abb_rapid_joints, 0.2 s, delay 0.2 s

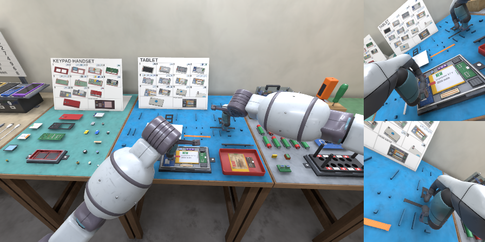R joints 107 40 -90 86 45 -60 69, 915 -190 15, 5 4 -100, 99 -16 4, 3, tips 24 41 133, 27 75 135, 9 54 93. L joints 60 20 -36 118 7 -101 45, 701 63 32, 4 1 -100, -99 -10 -4, 0, tips 24 -49 133, 28 -64 135, 9 -56 79. Torso joints 393. Base. Camera 237 3 556, 80 3 -60, 4 -100 0
T_ROB_R: MoveAbsJ [107.4,40.0,-89.8,85.7,44.9,-59.6,69.0], vmax, fine, tool0;
T_ROB_R: g_MoveTo 2.9;
T_ROB_R: Set_thumb [24.1,41.4,132.9];
T_ROB_R: Set_index [26.7,75.1,135.2];
T_ROB_R: Set_middle [8.8,54.3,92.9];
T_ROB_L: MoveAbsJ [60.2,19.8,-35.7,118.5,7.1,-101.4,44.7], vmax, fine, tool0;
T_ROB_L: g_MoveTo 0.0;
T_ROB_L: Set_thumb [23.7,-48.9,132.7];
T_ROB_L: Set_index [28.1,-64.0,134.5];
T_ROB_L: Set_middle [9.0,-55.5,78.7];
Set_torso [393.2];
Set_base [0.0,0.0,0.0];

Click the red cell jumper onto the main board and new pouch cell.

T_ROB_R: g_MoveTo 2.7;
T_ROB_R: Set_thumb [24.0,40.8,132.7];
T_ROB_R: Set_index [26.7,75.4,135.5];
T_ROB_R: Set_middle [8.8,54.2,92.7];
T_ROB_L: MoveAbsJ [59.9,19.7,-36.1,118.0,7.6,-100.1,43.9], vmax, fine, tool0;
T_ROB_L: Set_thumb [24.2,-45.6,132.4];
T_ROB_L: Set_index [27.5,-69.6,135.3];
T_ROB_L: Set_middle [8.9,-54.9,82.9];
Set_base [0.1,0.0,0.0];
